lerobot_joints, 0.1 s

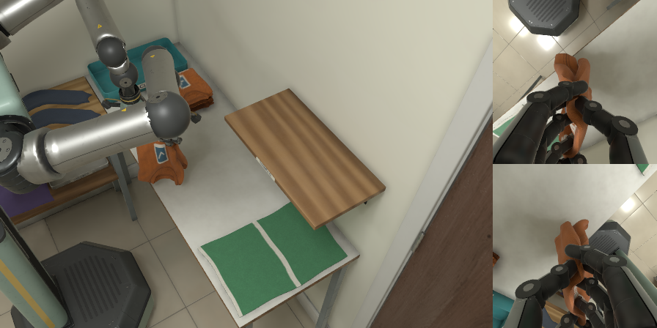R joints 109 26 -110 109 -72 14 -54, 481 -97 1024, -3 3 -100, -70 -72 0, 1, tips 0 -5 144, 23 -3 144, 0 14 148, -23 2 145. L joints 109 9 -106 114 -69 9 61, 411 -29 1020, 4 -4 -100, 69 72 -1, 4, tips 0 8 144, 23 6 143, 0 -14 147, -23 -1 146. Torso joints 797. Base. Camera 152 -1052 2130, 33 53 -78, 85 -52 1
{"right_j1.pos": 109.0, "right_j2.pos": 26.2, "right_j3.pos": -110.5, "right_j4.pos": 109.2, "right_j5.pos": -71.6, "right_j6.pos": 13.9, "right_j7.pos": -53.5, "right_grip.pos": 1, "right_thumb_x.pos": 0.0, "right_thumb_y.pos": -4.9, "right_thumb_z.pos": 143.6, "right_index_x.pos": 23.0, "right_index_y.pos": -2.7, "right_index_z.pos": 143.9, "right_middle_x.pos": 0.0, "right_middle_y.pos": 13.9, "right_middle_z.pos": 148.0, "right_ring_x.pos": -23.0, "right_ring_y.pos": 1.9, "right_ring_z.pos": 145.3, "left_j1.pos": 108.6, "left_j2.pos": 8.5, "left_j3.pos": -105.9, "left_j4.pos": 113.8, "left_j5.pos": -68.8, "left_j6.pos": 8.8, "left_j7.pos": 61.4, "left_grip.pos": 3, "left_thumb_x.pos": 0.0, "left_thumb_y.pos": 8.2, "left_thumb_z.pos": 143.6, "left_index_x.pos": 23.0, "left_index_y.pos": 6.3, "left_index_z.pos": 143.4, "left_middle_x.pos": 0.0, "left_middle_y.pos": -13.5, "left_middle_z.pos": 147.1, "left_ring_x.pos": -23.0, "left_ring_y.pos": -1.1, "left_ring_z.pos": 145.8, "t1.pos": 796.6, "forward.pos": 0.0, "left.pos": 0.0, "turn_left.pos": 0.0}

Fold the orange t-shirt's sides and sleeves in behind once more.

{"right_j1.pos": 109.3, "right_j2.pos": 25.7, "right_j3.pos": -111.2, "right_j4.pos": 109.5, "right_j5.pos": -70.4, "right_j6.pos": 13.7, "right_j7.pos": -47.3, "right_grip.pos": 0, "right_thumb_x.pos": 0.0, "right_thumb_y.pos": 4.7, "right_thumb_z.pos": 138.3, "right_index_x.pos": 23.0, "right_index_y.pos": -3.0, "right_index_z.pos": 143.7, "right_middle_x.pos": 0.0, "right_middle_y.pos": 2.7, "right_middle_z.pos": 144.3, "right_ring_x.pos": -23.0, "right_ring_y.pos": -1.1, "right_ring_z.pos": 144.0, "left_j1.pos": 108.9, "left_j2.pos": 10.7, "left_j3.pos": -107.1, "left_j4.pos": 114.7, "left_j5.pos": -67.8, "left_j6.pos": 8.3, "left_j7.pos": 54.3, "left_grip.pos": 0, "left_thumb_x.pos": 0.0, "left_thumb_y.pos": -0.4, "left_thumb_z.pos": 139.5, "left_index_x.pos": 23.0, "left_index_y.pos": 6.6, "left_index_z.pos": 143.2, "left_middle_x.pos": 0.0, "left_middle_y.pos": -4.4, "left_middle_z.pos": 143.9, "left_ring_x.pos": -23.0, "left_ring_y.pos": 1.9, "left_ring_z.pos": 143.6, "t1.pos": 797.5, "forward.pos": 0.2, "left.pos": 0.0, "turn_left.pos": 0.0}
